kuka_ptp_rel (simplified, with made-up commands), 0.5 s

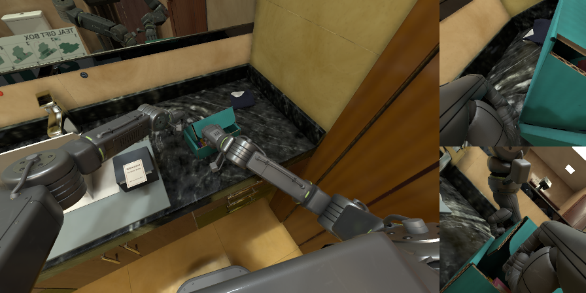R joints 19 29 -39 107 3 -40 31, 563 -84 97, 49 17 -86, 78 35 51, 0, tips 18 37 68, 14 41 105, 5 36 63, -8 34 56, -18 32 50. L joints 70 11 -92 51 74 -29 17, 670 -20 66, 4 -18 -98, -86 50 -13, 0, tips 18 -37 68, 14 -40 105, 5 -37 63, -8 -34 56, -19 -33 50. Torso joints 780. Base. Head -15 52. Camera 127 -20 623, 59 -16 -79, -26 -97 0

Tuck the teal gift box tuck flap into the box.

R: PTP_REL {A1 -1.15, A2 -4.29, A3 2.69, A4 -5.90, A5 -6.09, A6 9.25, A7 1.23}
R: SET_index({index_x 0.0, index_y 1.3, index_z -0.1})
L: SET_index({index_x -0.5, index_y 0.0, index_z 0.2})
